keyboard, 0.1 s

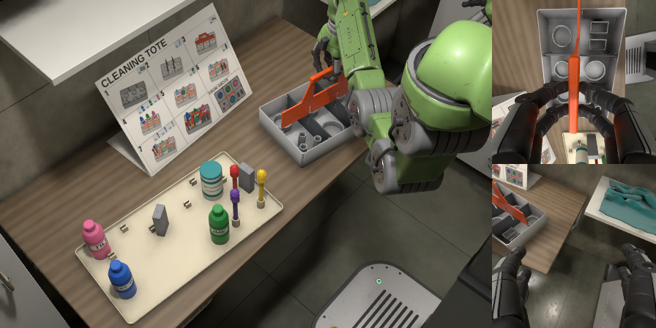R 572 945 1201, -64 67 39, 36 -18 91, 126, tips 18 -74 147, 18 74 147, -18 74 147, -18 -74 147. L 213 994 1053, -5 100 8, 56 9 -82, 8, tips 18 12 146, 18 -12 146, -18 -12 146, -18 12 146. Base. Camera 1204, 0 80 60, 100 1 0

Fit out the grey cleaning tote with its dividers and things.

L> f2 x8
